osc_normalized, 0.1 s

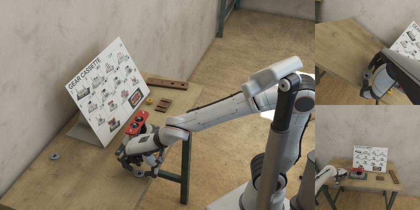R 373 351 11, 2 2 -100, 85 53 2, 27, tips 23 33 156, 23 100 157, 8 62 105, -14 57 94, -30 55 84. Base. Camera -624 947 1246, 65 -44 -62, -57 -82 -1

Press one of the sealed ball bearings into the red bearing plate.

[0.000, 0.000, 0.000, 0.000, 0.000, 0.000, 0.68, 0.000, 0.000, 0.000, 0.000, 0.000, 0.000, 0.000, 0.000, 0.000, 0.000, 0.000, 0.000, 0.000, 0.000, 0.000, 0.000, 0.000, 0.000]
